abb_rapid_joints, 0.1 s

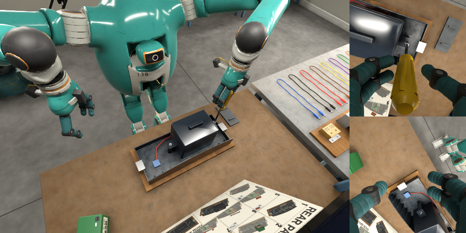R joints 113 91 -84 115 115 -95 -102, 367 -306 308, 0 0 -100, -86 51 0, 55, tips 0 -37 146, 12 35 147, -12 35 147. L joints 112 60 -86 99 -69 87 165, 453 149 269, 2 1 -100, -25 97 1, 37, tips 0 27 145, 12 -26 146, -12 -27 147. Torso joints 486. Base. Camera 706 -221 742, -47 30 -83, 47 88 6
T_ROB_R: MoveAbsJ [112.5,90.8,-83.6,115.0,115.2,-95.0,-101.5], vmax, fine, tool0;
T_ROB_R: g_MoveTo 54.9;
T_ROB_R: Set_thumb [0.0,-36.9,145.6];
T_ROB_R: Set_index [11.5,35.1,146.8];
T_ROB_R: Set_middle [-11.5,35.1,146.8];
T_ROB_L: MoveAbsJ [112.1,59.9,-85.9,98.8,-69.2,87.5,165.4], vmax, fine, tool0;
T_ROB_L: g_MoveTo 36.9;
T_ROB_L: Set_thumb [0.0,27.5,145.3];
T_ROB_L: Set_index [11.5,-26.0,146.3];
T_ROB_L: Set_middle [-11.5,-27.1,146.7];
Set_torso [485.6];
Set_base [0.0,0.0,0.0];

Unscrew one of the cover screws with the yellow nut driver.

T_ROB_R: MoveAbsJ [112.6,90.8,-83.6,115.0,115.2,-95.0,-101.5], vmax, fine, tool0;
T_ROB_R: g_MoveTo 55.6;
T_ROB_R: Set_thumb [0.0,-36.8,145.7];
T_ROB_R: Set_index [11.5,35.5,146.8];
T_ROB_R: Set_middle [-11.5,35.5,146.8];
T_ROB_L: MoveAbsJ [110.8,60.1,-84.2,98.8,-70.0,88.1,147.5], vmax, fine, tool0;
T_ROB_L: g_MoveTo 38.7;
T_ROB_L: Set_thumb [0.0,28.4,145.8];
T_ROB_L: Set_index [11.5,-27.3,146.7];
T_ROB_L: Set_middle [-11.5,-27.8,146.6];
